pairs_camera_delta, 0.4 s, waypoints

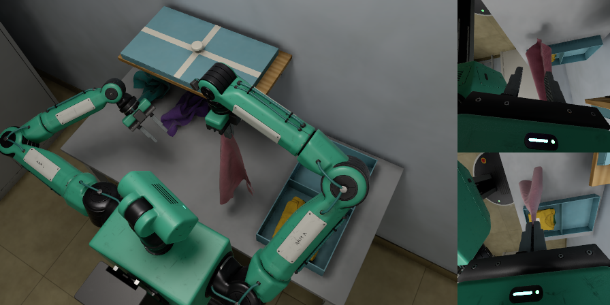R 1 -55 1132, 12 53 84, 51 -76 41, 2. L -240 -63 1402, 66 67 35, 69 -72 6, 40. Base. Camera 1452, -8 -50 -86

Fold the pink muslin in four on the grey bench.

R: position x=-4 y=-4 z=-3 rotation rx=-1.2 ry=+2.5 rz=-0.9 grip=-2 | L: position x=+2 y=+10 z=+21 rotation rx=-13.5 ry=-4.1 rz=-7.6 | base forward=+0 left=+0 turn_left=+0.0
